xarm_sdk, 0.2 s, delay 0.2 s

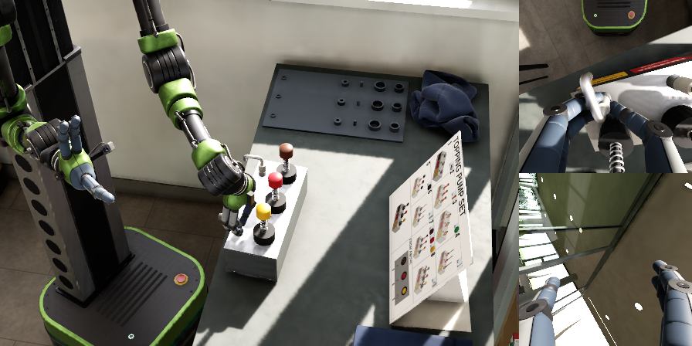R 486 -374 631, 68 -24 70, -65 24 72, 126, tips 0 -75 146, 12 74 147, -12 74 147. L 534 -15 131, -2 -6 -100, 8 100 -6, 5, tips 0 12 142, 12 -12 145, -12 -10 144. Base. Camera 1275 -983 1551, -40 58 -71, 84 55 -3
right.set_servo_cartesian([485.5, -373.6, 631.3, 45.8, 0.2, 70.1])
right.set_gripper_position(850)
right.move_thumb(0.0, -74.9, 145.6)
right.move_index(11.5, 73.7, 146.7)
right.move_middle(-11.5, 73.7, 146.7)
left.set_servo_cartesian([534.2, -14.8, 131.5, -176.7, -0.9, 175.4])
left.set_gripper_position(37)
left.move_thumb(0.0, 11.5, 142.3)
left.move_index(11.5, -11.6, 144.6)
left.move_middle(-11.5, -10.5, 144.4)
base.move(0.0, 0.0, 0.0)

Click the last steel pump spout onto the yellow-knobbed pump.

right.set_servo_cartesian([492.2, -375.4, 629.2, 46.0, 0.2, 70.1])
right.move_thumb(0.0, -74.8, 145.6)
right.move_index(11.5, 73.6, 146.8)
right.move_middle(-11.5, 73.6, 146.8)
left.set_servo_cartesian([534.5, -15.0, 133.0, -177.1, -1.5, 175.3])
left.set_gripper_position(70)
left.move_thumb(0.0, 14.8, 142.7)
left.move_index(11.5, -14.1, 144.9)
left.move_middle(-11.5, -13.9, 144.8)
base.move(0.1, -0.1, 0.0)
